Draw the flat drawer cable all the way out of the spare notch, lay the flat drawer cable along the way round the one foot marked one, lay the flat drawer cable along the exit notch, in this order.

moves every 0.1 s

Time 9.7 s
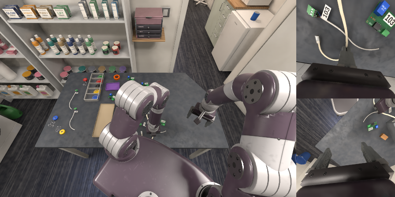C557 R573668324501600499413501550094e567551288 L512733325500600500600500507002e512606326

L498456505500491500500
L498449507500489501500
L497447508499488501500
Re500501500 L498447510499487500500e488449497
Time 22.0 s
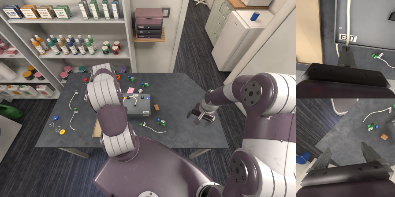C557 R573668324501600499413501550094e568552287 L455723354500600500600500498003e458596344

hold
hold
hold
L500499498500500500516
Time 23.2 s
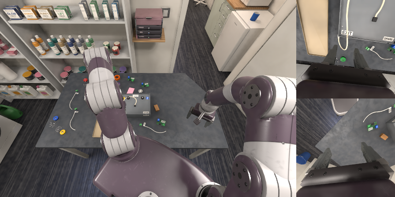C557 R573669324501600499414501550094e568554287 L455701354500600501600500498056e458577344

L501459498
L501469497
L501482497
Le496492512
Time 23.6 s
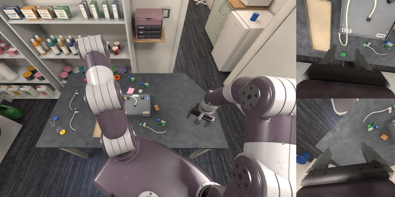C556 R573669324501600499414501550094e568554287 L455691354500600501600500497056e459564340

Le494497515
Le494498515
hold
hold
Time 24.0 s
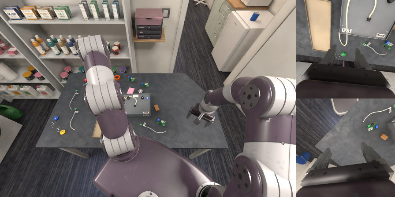C557 R574669324501600499413501550094e568554287 L455691354500600500600500498056e460564340

hold
hold
hold
hold
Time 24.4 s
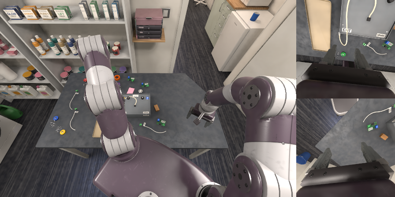C557 R573669324501600499414501550094e568554287 L455691354500600500600500498056e460564340

hold
hold
hold
hold
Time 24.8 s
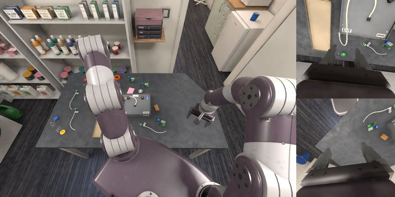C557 R574669324501600499414501550094e568554287 L455691354500600500600500498056e460564340

done
